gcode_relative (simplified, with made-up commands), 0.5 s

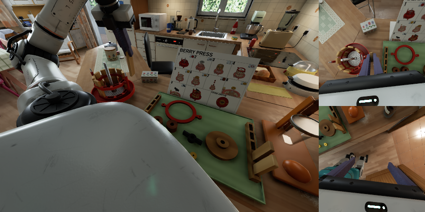R 330 -280 347, 0 0 -100, 0 -100 0, 128. L 275 587 300, 27 25 -93, 68 -73 0, 11. Base. Head 58 44. Camera 114 69 471, 38 61 -69, 85 -53 0

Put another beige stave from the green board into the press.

T2 G91 G1 X-40.1 Y53.6 Z-7.1 A0.2 B-0.2 C0.8 S0.2
